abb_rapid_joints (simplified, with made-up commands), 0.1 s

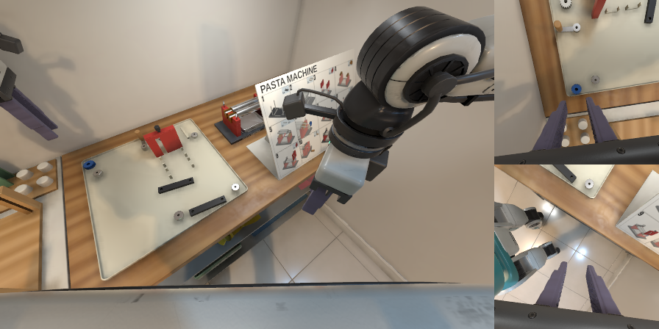R joints 111 43 -95 133 -72 87 31, 300 -140 170, 0 0 -100, 84 -54 0, 37. L joints 96 59 -86 54 87 -100 -61, 519 542 169, 0 0 -100, -83 -55 0, 37. Torso joints 390. Base. Camera 145 -2 491, 61 -1 -80, -2 -100 0
T_ROB_R: MoveAbsJ [111.2,43.2,-94.8,133.1,-72.1,86.7,31.1], v10, fine, tool0;
T_ROB_R: g_MoveTo 37.2;
T_ROB_L: MoveAbsJ [96.5,58.8,-85.6,53.8,86.9,-100.0,-61.4], v10, fine, tool0;
T_ROB_L: g_MoveTo 36.9;
Set_torso [390.2];
Set_base [0.0,0.0,0.0];

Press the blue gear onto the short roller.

T_ROB_L: MoveAbsJ [96.5,58.9,-85.5,53.9,86.9,-100.0,-61.4], v20, fine, tool0;
Set_base [0.0,0.0,0.1];
